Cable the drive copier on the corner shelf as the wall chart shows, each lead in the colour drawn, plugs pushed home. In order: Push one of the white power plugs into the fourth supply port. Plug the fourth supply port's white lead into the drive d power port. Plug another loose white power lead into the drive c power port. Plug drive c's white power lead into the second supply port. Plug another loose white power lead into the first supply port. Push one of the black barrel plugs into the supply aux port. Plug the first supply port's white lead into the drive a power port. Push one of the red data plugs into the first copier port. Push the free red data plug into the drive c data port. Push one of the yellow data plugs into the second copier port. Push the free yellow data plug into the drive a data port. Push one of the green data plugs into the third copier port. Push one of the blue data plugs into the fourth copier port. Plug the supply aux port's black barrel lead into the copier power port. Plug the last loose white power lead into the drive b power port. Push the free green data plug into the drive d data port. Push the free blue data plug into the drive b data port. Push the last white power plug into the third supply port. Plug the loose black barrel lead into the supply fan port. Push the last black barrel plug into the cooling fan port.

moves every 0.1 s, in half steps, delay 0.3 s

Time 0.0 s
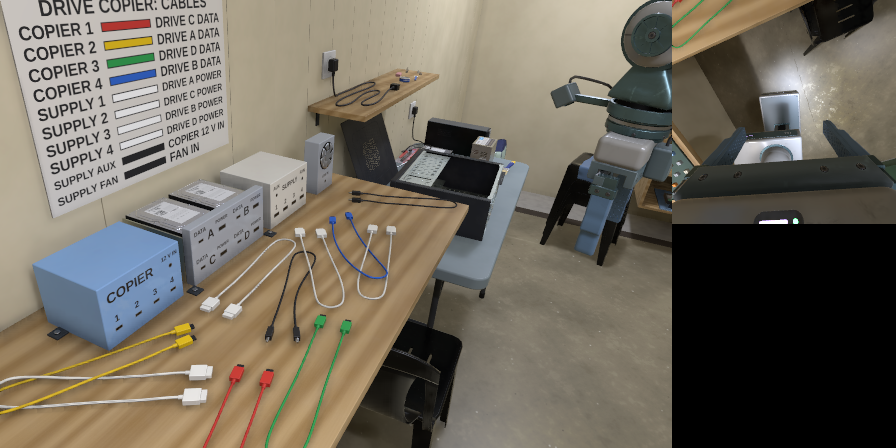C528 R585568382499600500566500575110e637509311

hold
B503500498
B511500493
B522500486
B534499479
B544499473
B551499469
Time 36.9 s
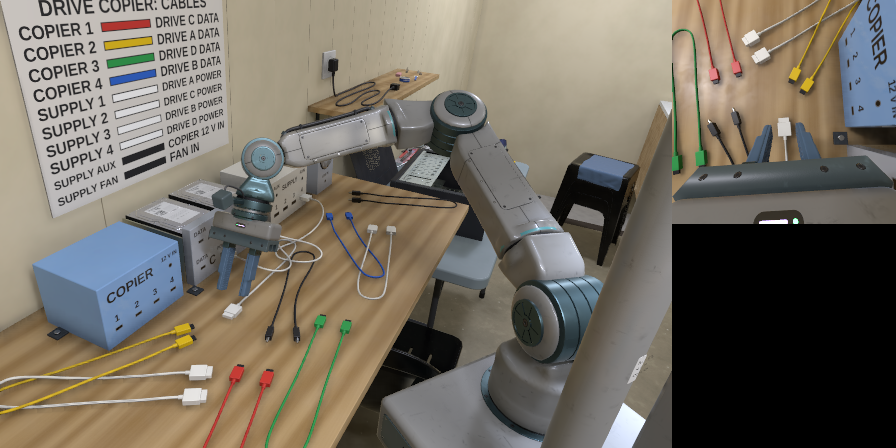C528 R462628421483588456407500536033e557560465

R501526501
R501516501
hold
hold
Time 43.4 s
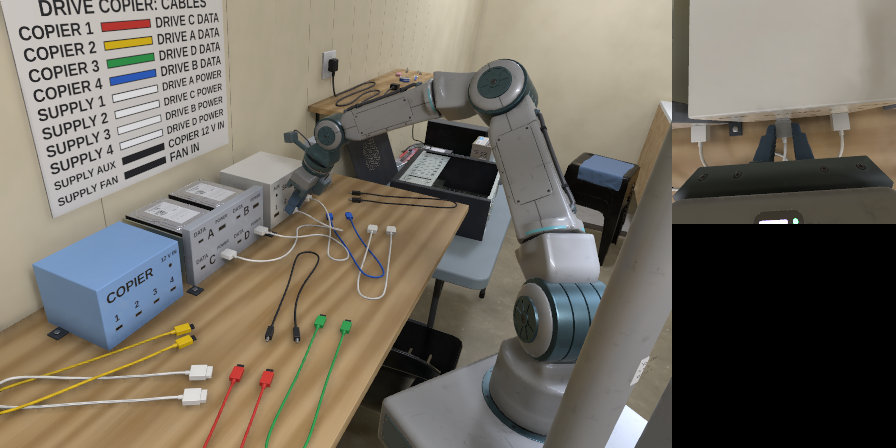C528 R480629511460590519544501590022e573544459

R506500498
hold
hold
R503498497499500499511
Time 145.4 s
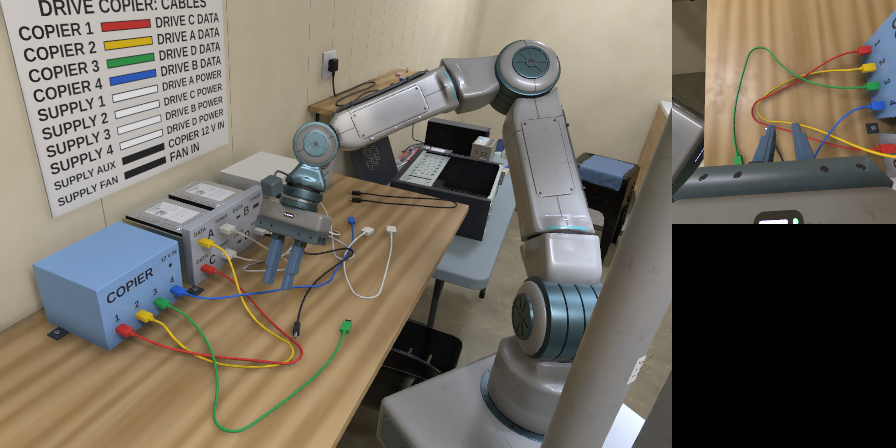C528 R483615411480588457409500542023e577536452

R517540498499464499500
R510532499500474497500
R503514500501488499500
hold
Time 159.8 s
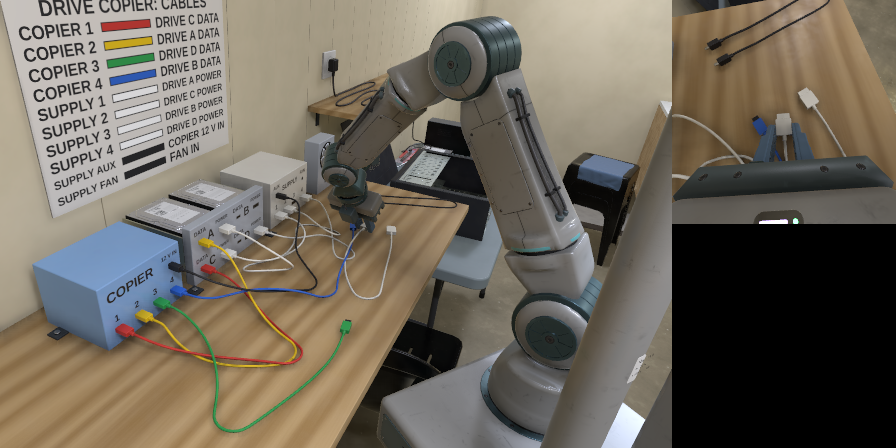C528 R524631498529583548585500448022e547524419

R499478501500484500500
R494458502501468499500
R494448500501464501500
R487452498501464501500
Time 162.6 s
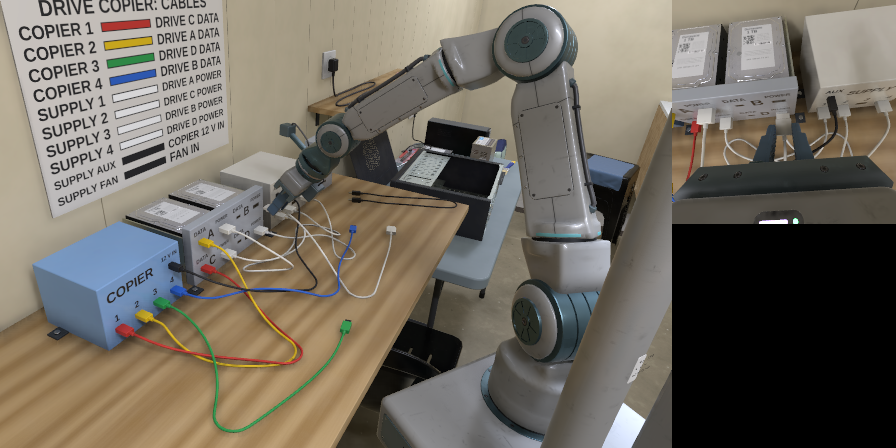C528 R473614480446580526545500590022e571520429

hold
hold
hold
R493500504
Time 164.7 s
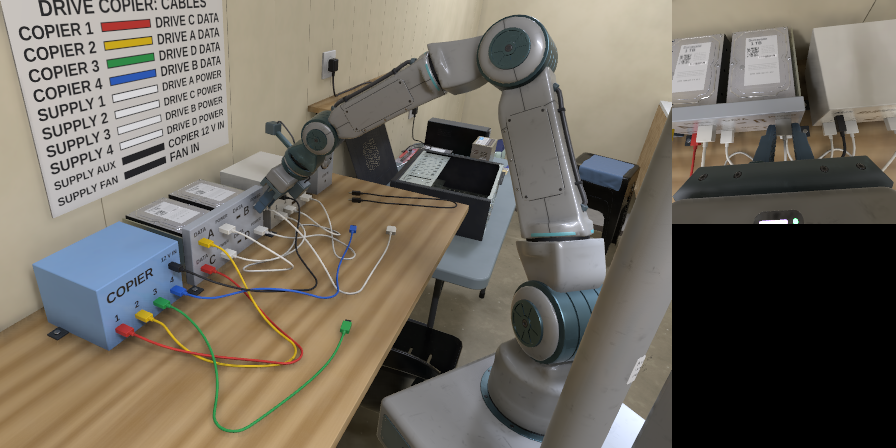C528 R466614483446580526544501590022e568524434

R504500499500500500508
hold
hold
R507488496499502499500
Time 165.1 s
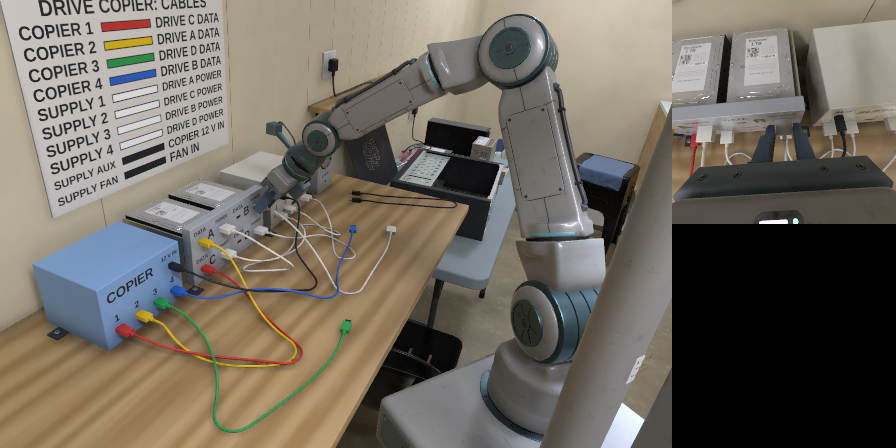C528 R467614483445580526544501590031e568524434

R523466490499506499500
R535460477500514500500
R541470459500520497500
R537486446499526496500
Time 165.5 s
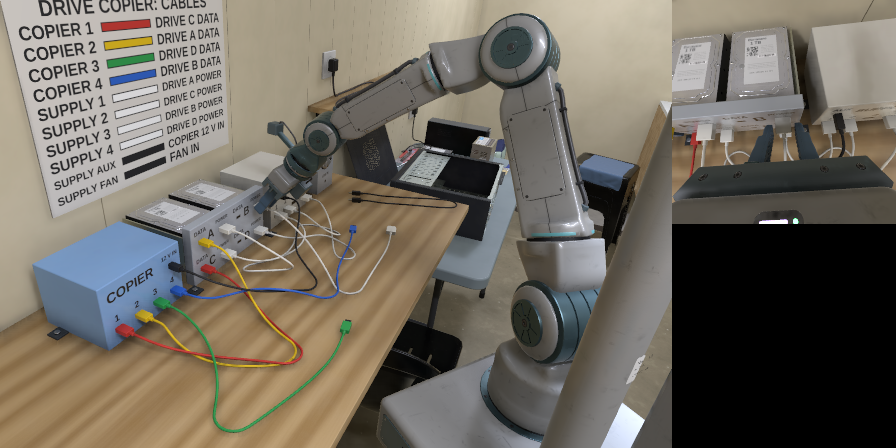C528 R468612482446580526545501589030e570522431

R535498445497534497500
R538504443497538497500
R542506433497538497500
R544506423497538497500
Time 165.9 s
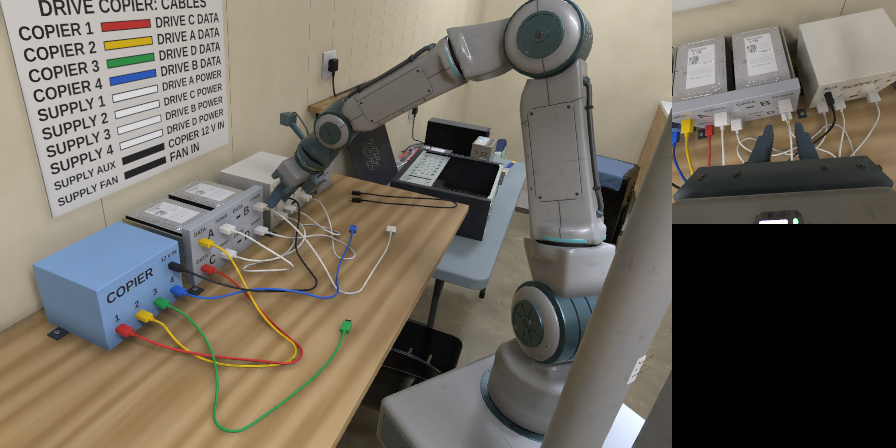C528 R476607475451581533557501582030e571516418

R546508422496540496500
R546510422496540496500
R546510422497538497500
R546508422496538498500
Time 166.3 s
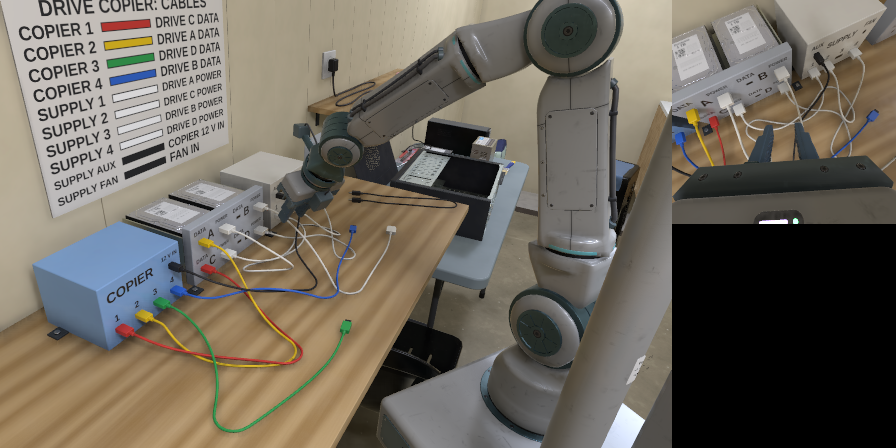C528 R484608460463582543577501563030e571511400

R545508421495540497500
R545510421495540497500
R545510418496538498500
R543510425494538500500
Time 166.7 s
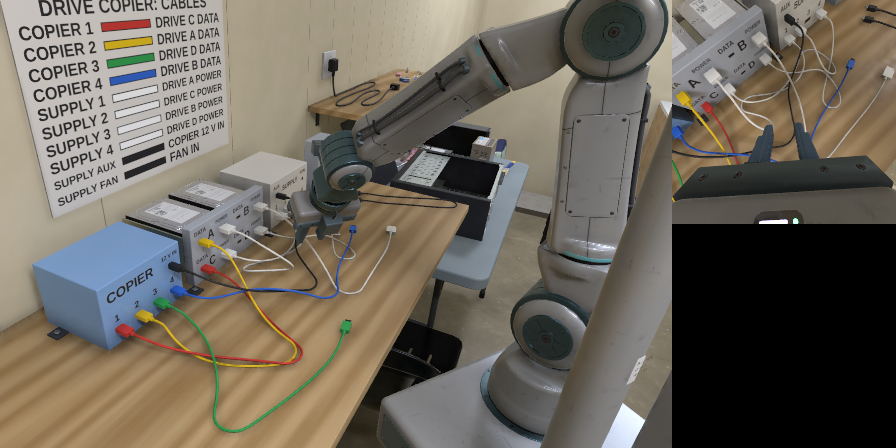C528 R496610441480584550594501535030e576510390

R534510438494538500500
R529518448493538498500
R527530449493534498500
R525544456494532500500
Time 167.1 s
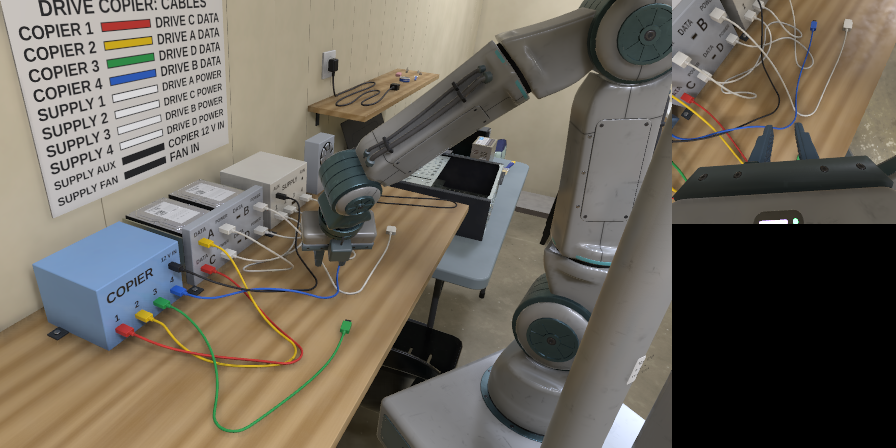C528 R505612424495586551600501507030e578509387

R518556468497530500500
R508550482497522500500
R505526493
hold
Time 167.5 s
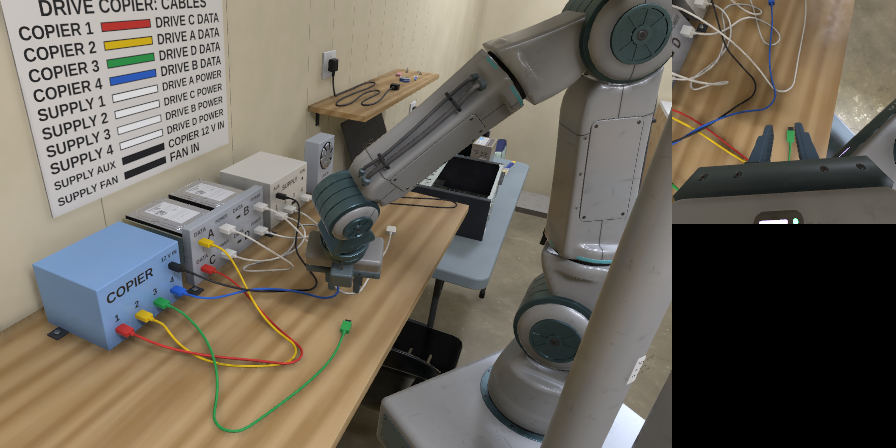C528 R511618415507588548599500485030e573510388

hold
hold
hold
R499516499500500500496
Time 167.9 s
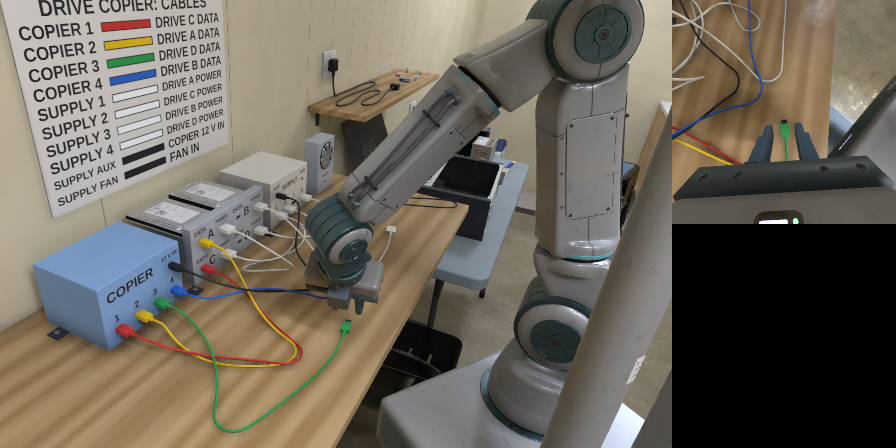C528 R512625413512588546597500475030e567511392

R497534497
R496540498
R499534499
R501528499
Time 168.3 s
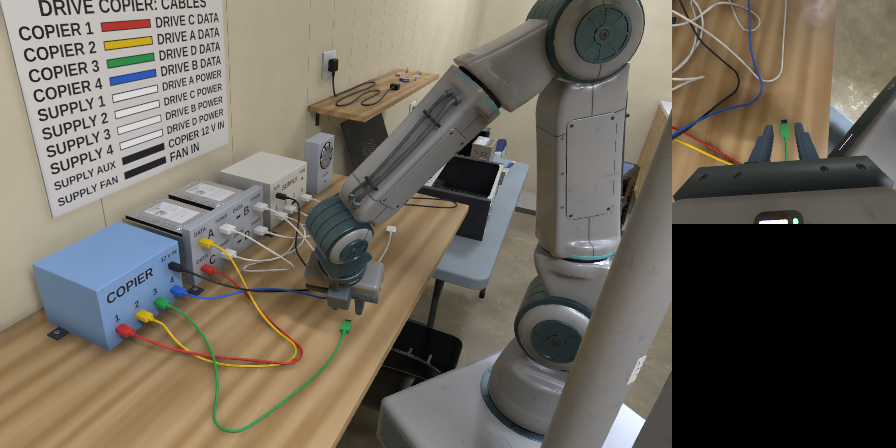C528 R512626413512588546597500475026e566511392

R501524499
R500516500
hold
hold
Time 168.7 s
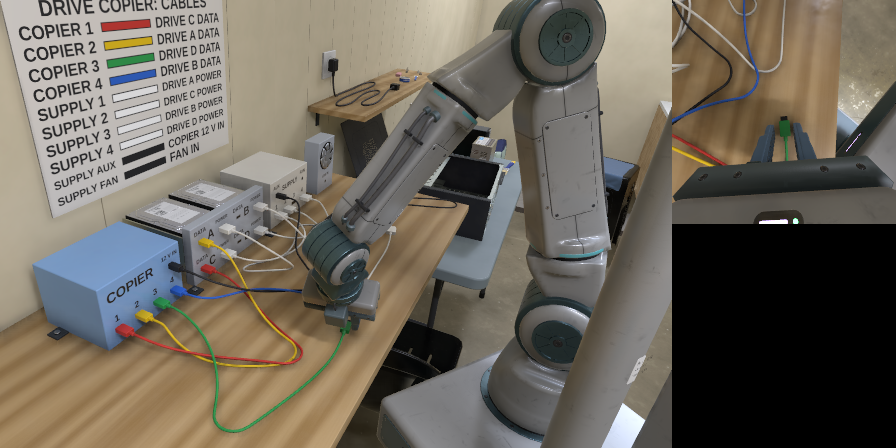C528 R511634413512588546597500475026e559513396

R500502500499500501474
hold
hold
hold
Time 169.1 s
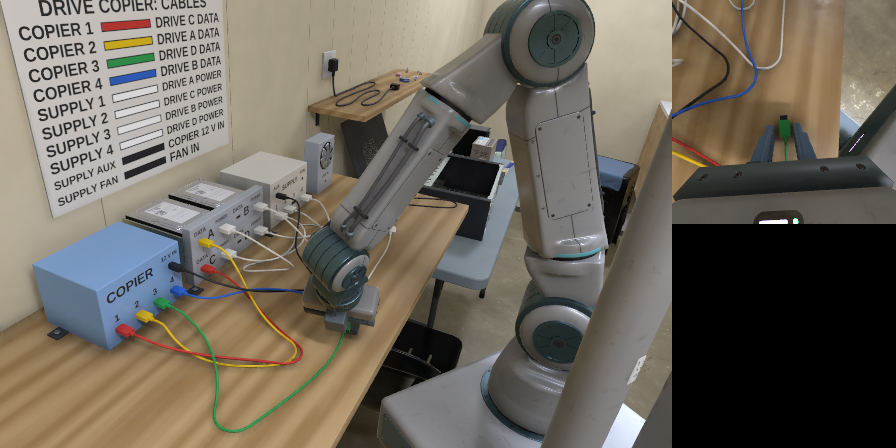C528 R511635413512588546597500475026e557514396

R499498501
R499480501500498500500
R500456503500492500500
R500430500500482500500
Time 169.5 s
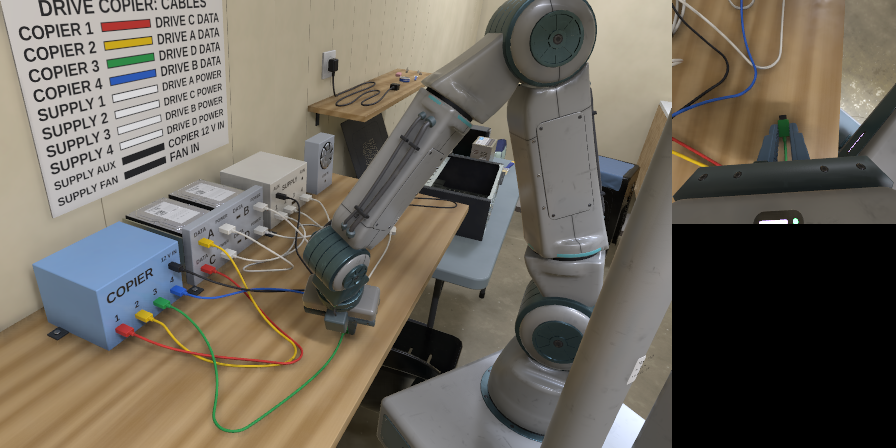C528 R511636412511588545597500475015e558514396

R499416501501474499500
R493410507501468499500
R485414516500466500500
R476436530500468500500
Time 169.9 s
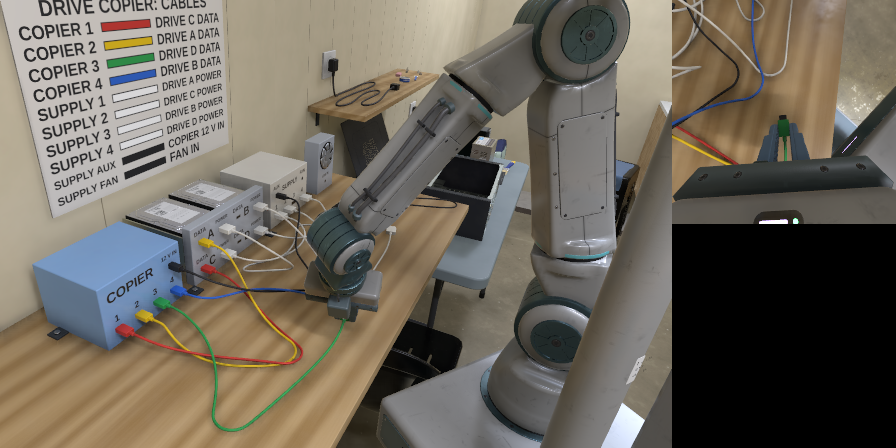C528 R511627413508589546598501482015e567511392

R466464543501468499500
R454486560501466499500
R443496572500464500500
R439500578500464500500
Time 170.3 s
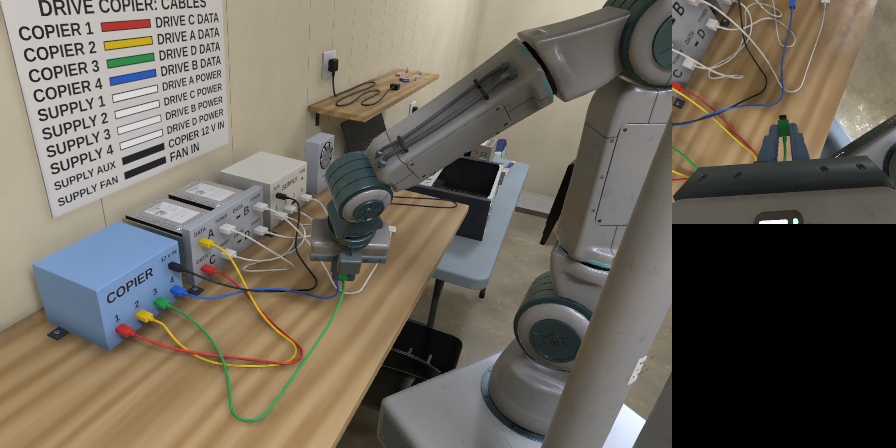C528 R507608417495588547600500509015e583509383

R437500583501464501500
R437500583501464501500
R438500581501464501500
R437500580500464503500
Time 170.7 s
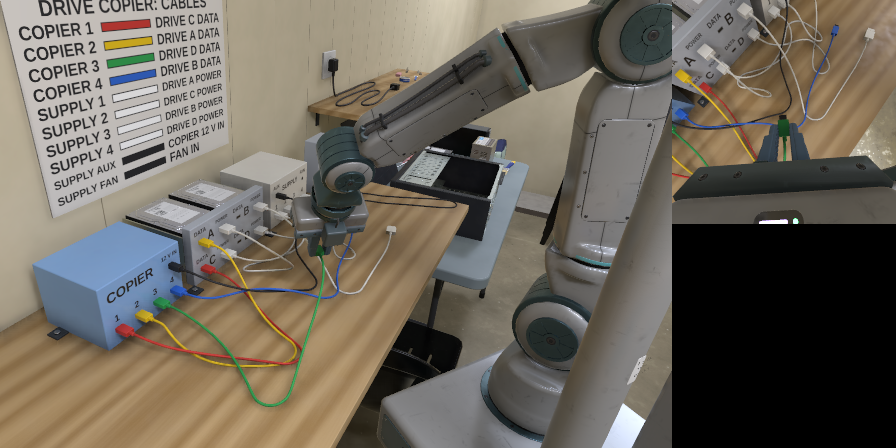C528 R496607430486588545595500532015e578509388

R439502578499466501500
R445504570500466500500
R449510563501464501500e475518568
R457524551501466501500
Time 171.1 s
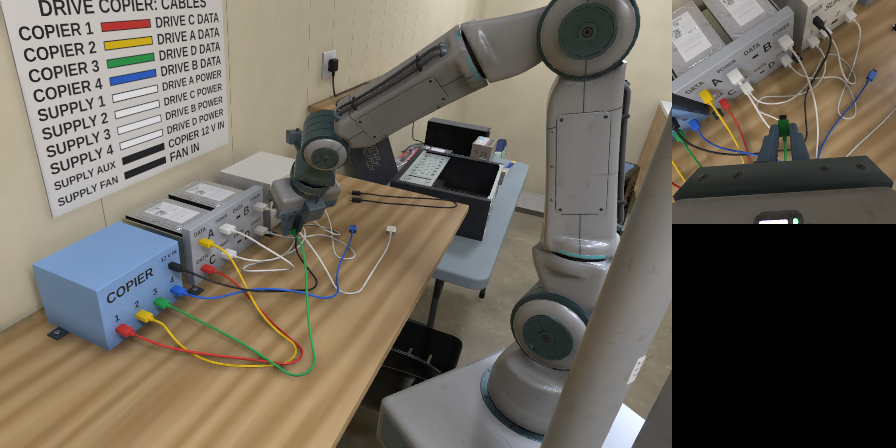C528 R481607450472588538581500558015e567512401

R462542542500470500500
R467566526500468500500
R472582514500468503500
R483574507500474503500
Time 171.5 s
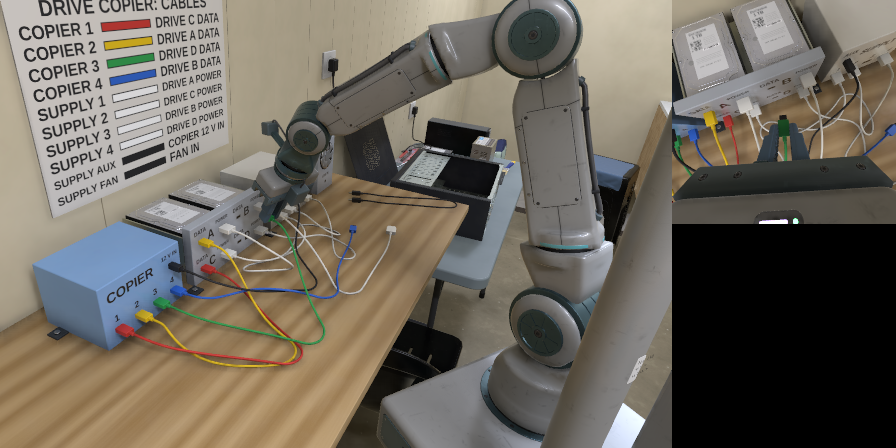C528 R471611463463588530564500577015e561517416

R490552501500480500500
R496526498
R500508500
R500500500500500500500
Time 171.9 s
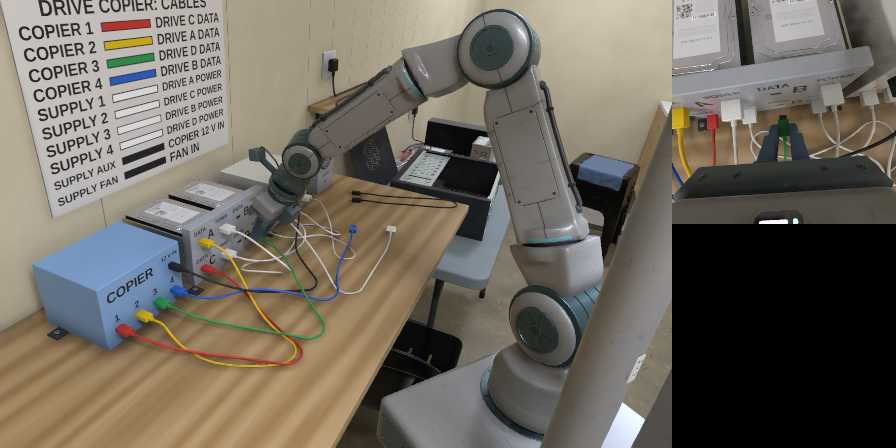C528 R465625466458588523548500588015e557522426

R500500500
hold
R493500504
R484500509
R482500510
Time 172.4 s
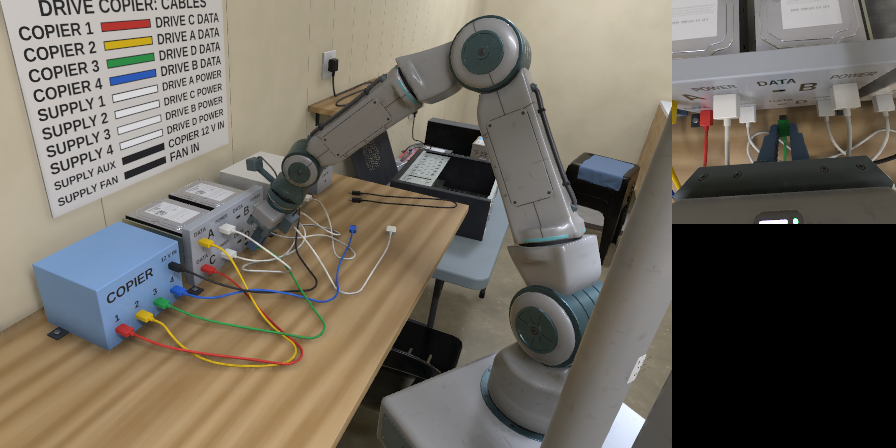C528 R465629466457588521544500590015e556524428

R485500508
R487498506
R487500506
R487498506
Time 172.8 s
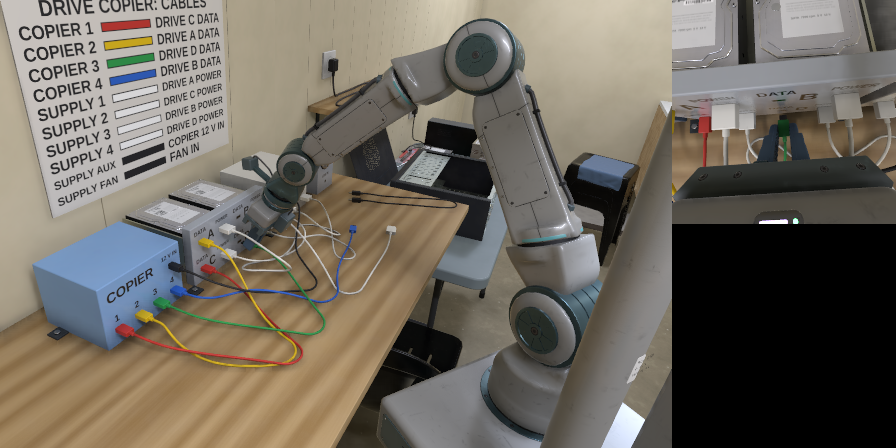C528 R462629468457588521544500590015e554526430

R484498506
R481500509
R480500510
R484500509
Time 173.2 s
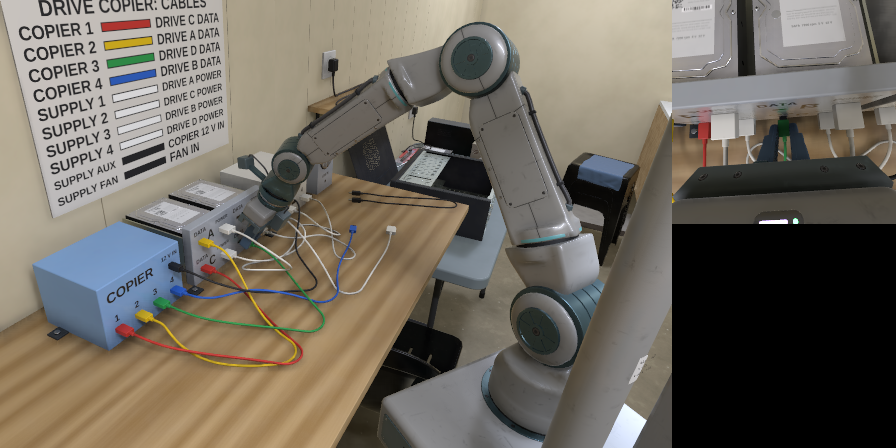C528 R460629468458589520544500590015e552527431

hold
R496500504
R503500500
R504500499
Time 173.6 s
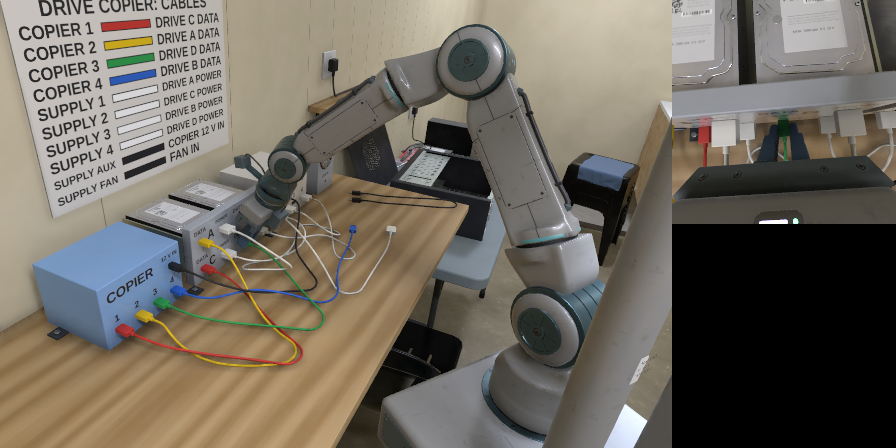C528 R459629469458589520544500590015e552528432

R504498499500500500500
hold
hold
R503498497500500500511
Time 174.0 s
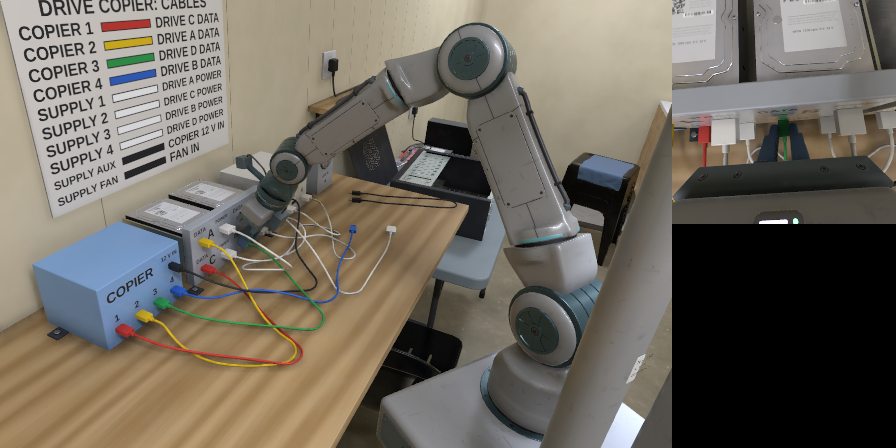C528 R459629469457588521544500590015e552527431

hold
R504496499
R509478498500504500500
R514454495500508500500
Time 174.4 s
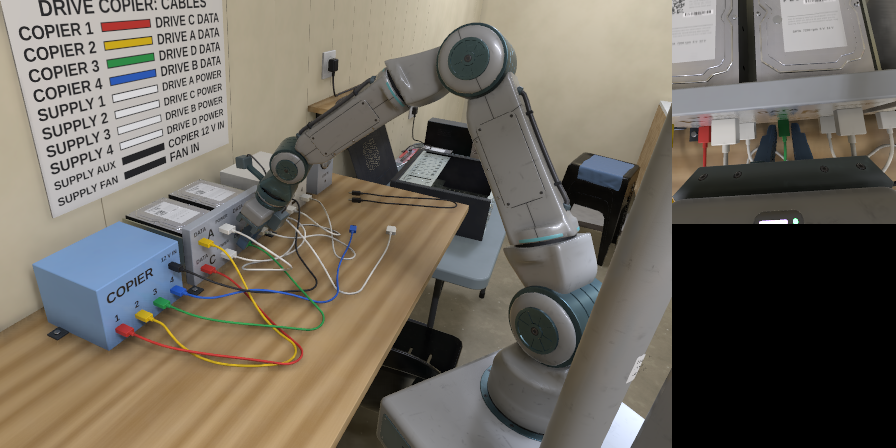C528 R459629469457588521544500590026e552527431

R519426494500520500500
R524414500500530500500
R533424511500534500500
R547444526499534499500
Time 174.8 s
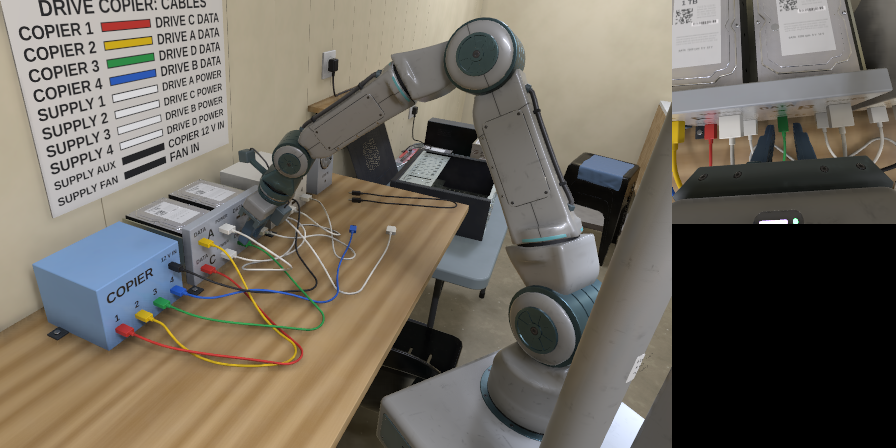C528 R461624468457588522546500589026e555524428

R561468539499534499500
R572486548500538500500
R582496553500538500500
R590498559501538499500
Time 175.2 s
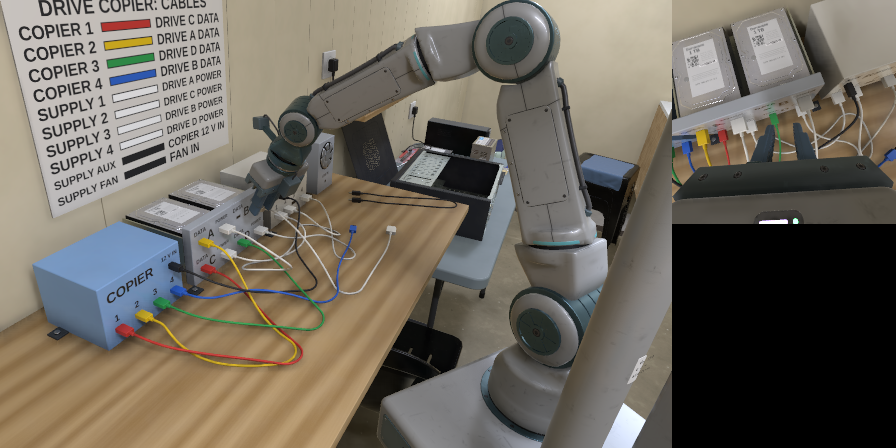C528 R469608470464588531566501575026e561518417

R595500563501540499500
R594500561500540500500
R591502558499538499500
R587504556499538499500
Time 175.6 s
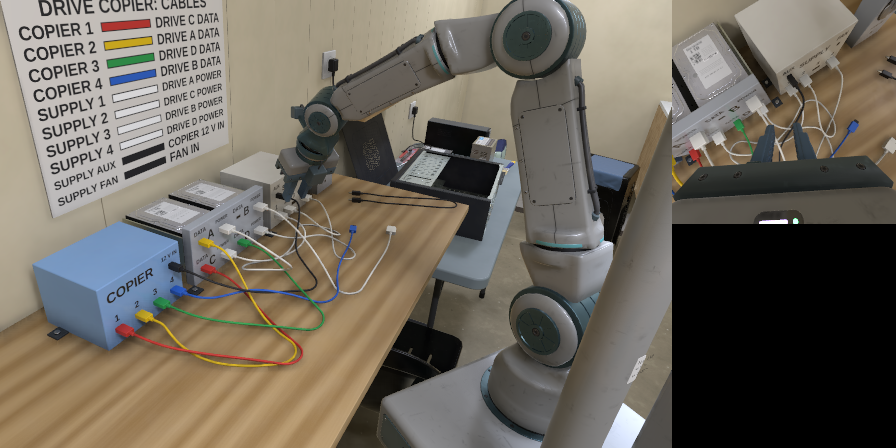C528 R488606484476588541586500550026e566515412

R572510546500538500500e506504510
R556520533501536499500e498506515
R545546527501536499500
R537570524500534500500
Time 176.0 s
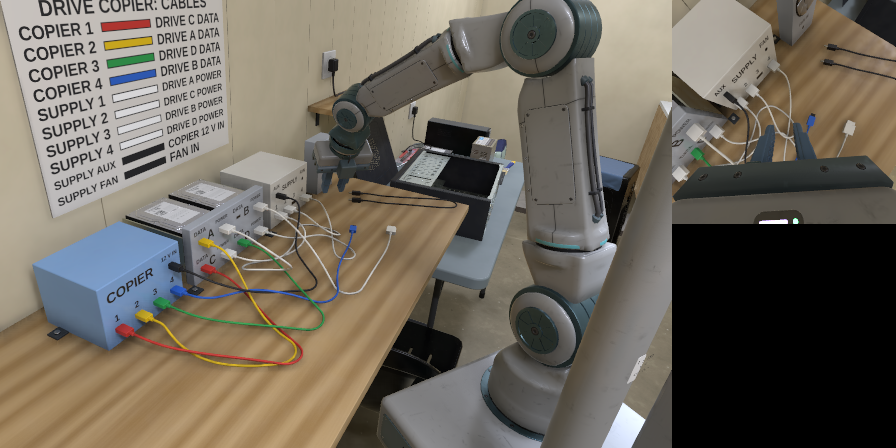C528 R506607495487588545596501527026e568514413

R523574514500528500500
R510560505500522500500
R501534499500514500500
hold
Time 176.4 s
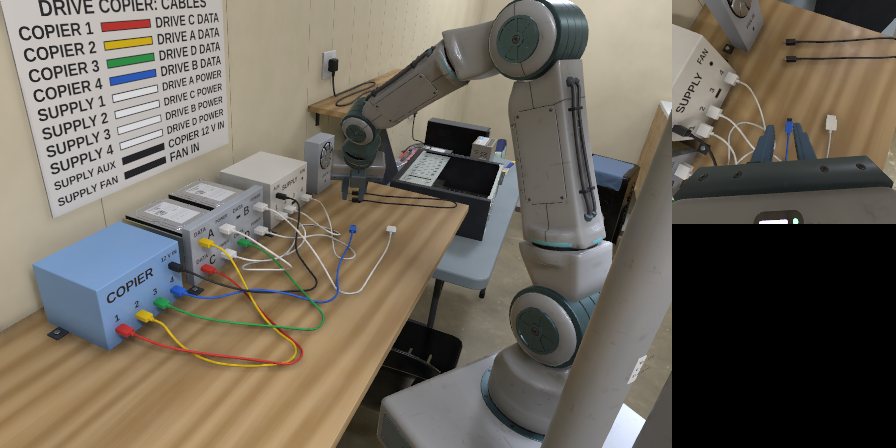C528 R516616501500588547600501500026e565517418

hold
hold
R500518500
R500536500
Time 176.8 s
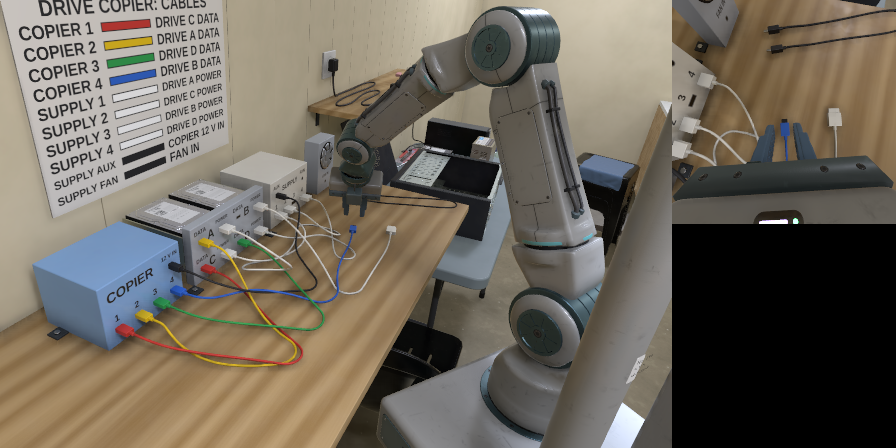C528 R517625502505588546599500489026e560519421

R500540500501502499500
R500534500
R500530500
R500526500
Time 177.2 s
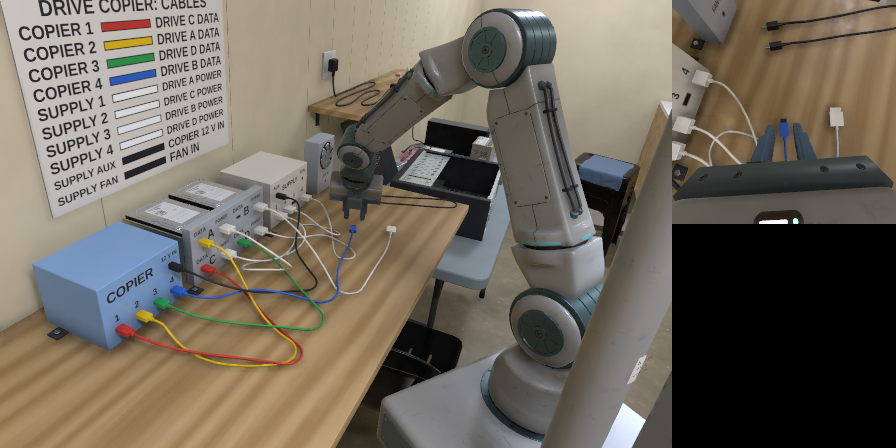C528 R518628502505588547599500489026e558520422

R501516499
hold
hold
R500502500497500500474
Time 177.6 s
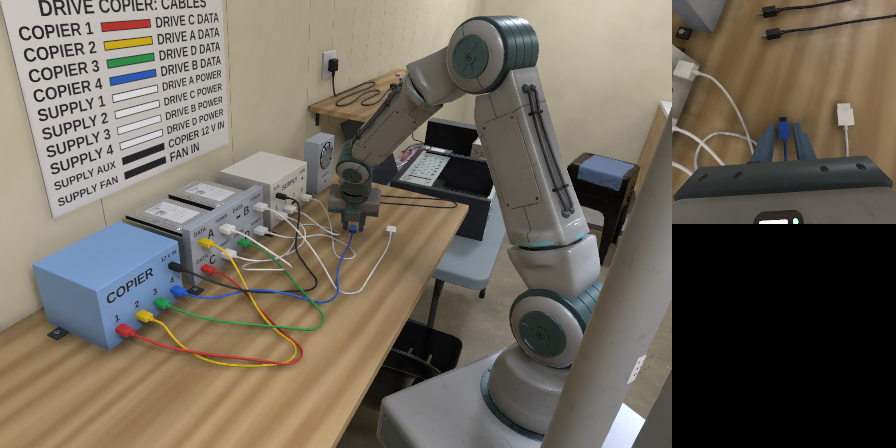C528 R517635502506588547599500488026e554523425

hold
R501502499
hold
R501498499
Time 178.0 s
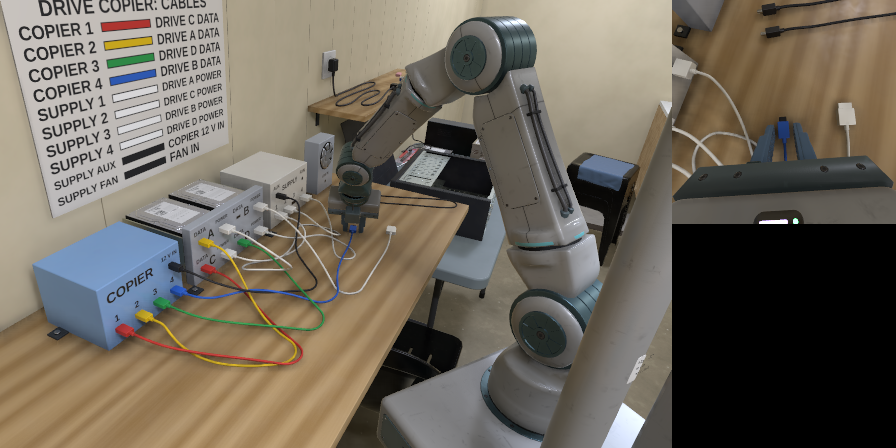C528 R517635502505588547599500488017e554523425

R498482494500498500500
R492460488500492500500
R485448474501480499500
R474446459500470500500
R466446453500466500500
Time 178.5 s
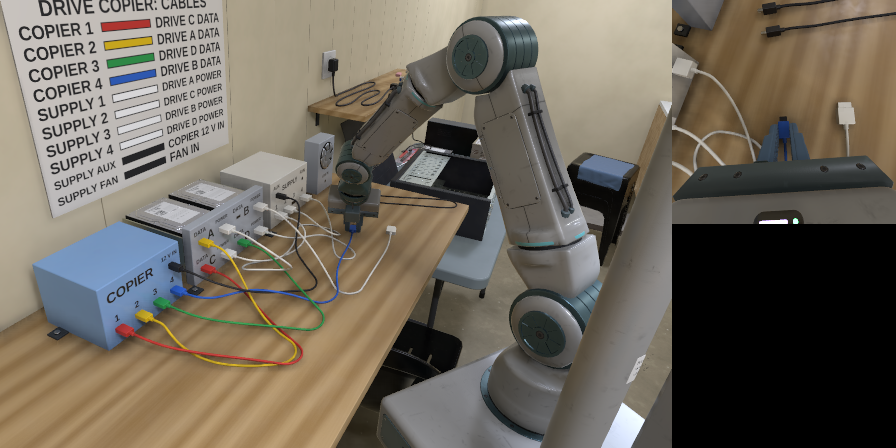C528 R517633501505588547599500490015e557521423

R463446450500464500500
R458450449500462500500
R452454449500462500500
R446462451500462500500
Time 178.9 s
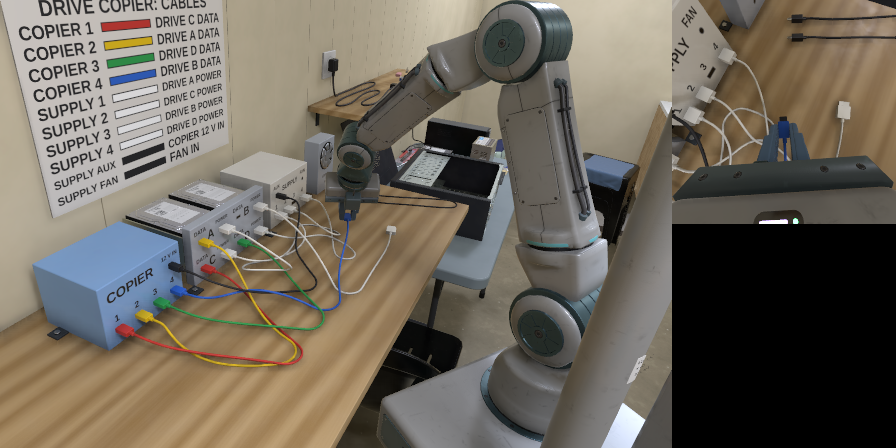C528 R511621492495588547599500512015e565515414

R445468456500462500500
R440474457499464501500
R435480456499464501500
R430484457500462500500
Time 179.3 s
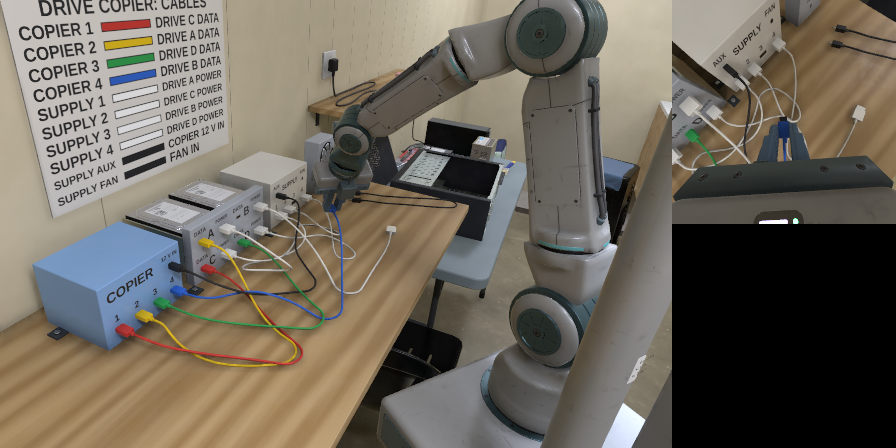C528 R502612483483588545593500536015e568513409

R427488460500462500500
R431492465500462503500
R439498471500462503500
R440510478500464500500
